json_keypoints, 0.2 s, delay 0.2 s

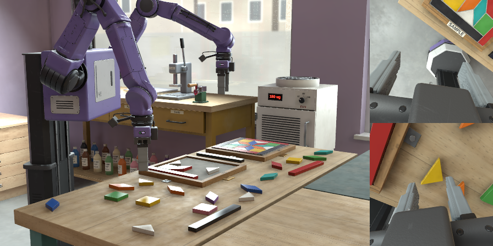R 381 -343 62, 0 0 -100, 30 -96 0, 45. L 530 294 224, 0 0 -100, 0 -100 0, 94. Base. Camera 832 -1747 445, -22 96 -17, 98 22 -1
{"right": {"points": [380.3, -343.7, 182.0, 371.1, -312.3, 62.1, 390.4, -374.5, 62.0]}, "left": {"points": [529.6, 294.4, 343.8, 529.5, 237.2, 223.8, 529.5, 351.2, 223.7]}, "base": [0.0, 0.0, 0.000]}

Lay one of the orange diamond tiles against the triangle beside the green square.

{"right": {"points": [339.6, -401.6, 158.2, 331.1, -370.3, 38.2, 347.8, -433.3, 38.2]}, "left": {"points": [529.5, 294.3, 343.9, 529.5, 237.3, 223.9, 529.5, 351.3, 223.9]}, "base": [0.2, 0.0, 0.000]}
